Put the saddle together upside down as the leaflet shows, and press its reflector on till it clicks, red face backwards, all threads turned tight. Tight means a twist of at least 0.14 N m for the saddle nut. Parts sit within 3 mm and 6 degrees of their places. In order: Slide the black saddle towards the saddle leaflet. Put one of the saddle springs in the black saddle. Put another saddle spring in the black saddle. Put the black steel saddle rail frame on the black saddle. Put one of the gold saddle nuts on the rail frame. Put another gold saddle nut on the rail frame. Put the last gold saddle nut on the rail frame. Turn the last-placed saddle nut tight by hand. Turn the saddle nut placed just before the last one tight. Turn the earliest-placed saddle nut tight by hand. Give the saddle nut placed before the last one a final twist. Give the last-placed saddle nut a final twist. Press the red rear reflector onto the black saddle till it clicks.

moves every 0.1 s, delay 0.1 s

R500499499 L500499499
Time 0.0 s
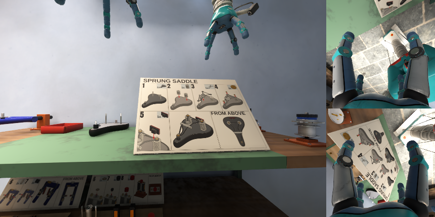C500 R555442341500600500408500461126t500427623i572500623m500572623r428500623e594414287 L471445304500600500593500537126t500573623i573500623m500427623r427500623e443412241 E477500

R500497499 L501497499
R501492499e503498503 L501492499e494497503
R501486498e505495505 L501486498e491492505
R501481498e505489505 L500481499e491487505
R500477498e503485505 L500477499e494485505
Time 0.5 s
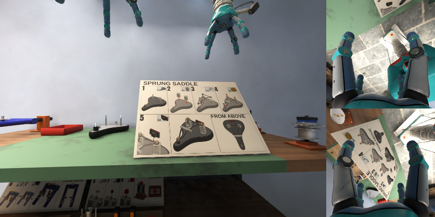C500 R555442341500600500408500461126t500427623i572500623m500572623r428500623e595417288 L472444304500600500593500537126t500573623i573500623m500427623r427500623e442415242 E477500

R500473499e501483505 L500473499e497484505
R501472499e499483504 L500471499e500485505
R501475500e499483503 L500474499e500485504
R500477499e500483502 L501478499e499484502
R500478499e501483502 L501479499e499483502
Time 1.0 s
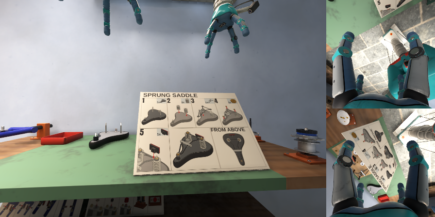C500 R555440341500600500408500461126t500427623i572500623m500572623r428500623e595420290 L471443304500600500593500537126t500573623i573500623m500427623r427500623e440418245 E477500

R500478500e501483502 L501478500e499483502
R500478500e501482502 L500478500e499482502
R500478499e501482502 L500478499e499481501
R500478499e502483502 L500478499e499482501
R501478499e501483503 L500477499e499483502
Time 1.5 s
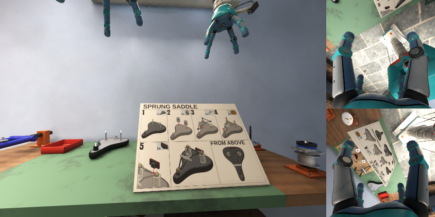C500 R555441341501600500408500461126t500427623i572500623m500572623r428500623e595422292 L471444304500600500593500537126t500573623i573500623m500427623r427500623e440421246 E477500

R501479499e501483503 L500478500e499483502
R500479500e501483503 L500480500e499483502
R500478499e500483503 L501479499e499483502
R500479499e501483502 L501479499e499483502
R500480499e501482501 L500480499e498483502
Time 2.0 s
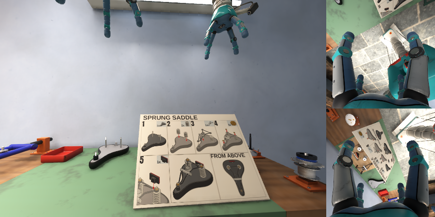C500 R555441341500600500408500461126t500427623i572500623m500572623r428500623e595424293 L471444305500600500593500537126t500573623i573500623m500427623r427500623e440423247 E477500

R500483499e502482500 L500483499e495484502
R500488499e503485500 L500487499e493487503
R500493500e503492500 Le495495503
R501497500 L500497500
hold
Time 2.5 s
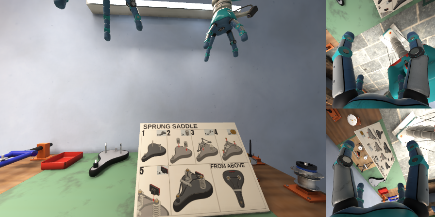C500 R554443341500600500408500461126t500427623i572500623m500572623r428500623e596424294 L471446305500600500593500537126t500573623i573500623m500427623r427500623e437424249 E477500

hold
hold
E496504
E479524
E452554
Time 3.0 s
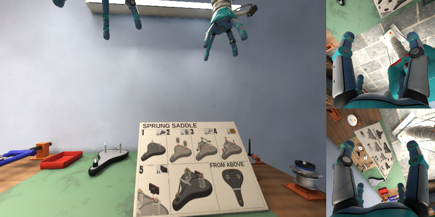C501 R553443342501600500408500460126t500427623i572500623m500572623r428500623e595424295 L470446305500600500592500538126t500573623i573500623m500427623r427500623e437424248 E477500

E427583
E415596
E422588
E446560
hold
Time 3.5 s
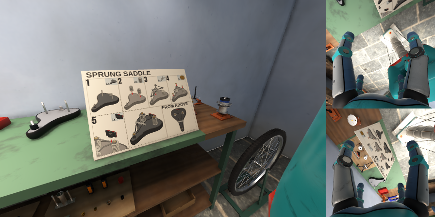C525 R507432354500600500429500429126t500427623i572500623m500572623r428500623e563413326 L443435289500600500572500569126t500573623i573500623m500427623r427500623e433413224 E455525

hold
hold
hold
hold
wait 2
B507500500
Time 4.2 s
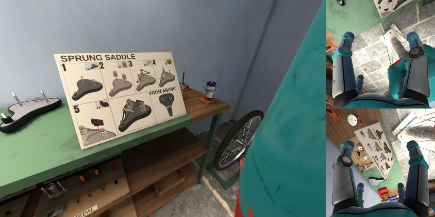C529 R498431355500600500434500425126t500427623i572500623m500572623r428500623e556412330 L439433286500600500567500574126t500573623i573500623m500427623r427500623e434411221 E451529

B521500500
B535500500
B544500499
B549500499
B547500499
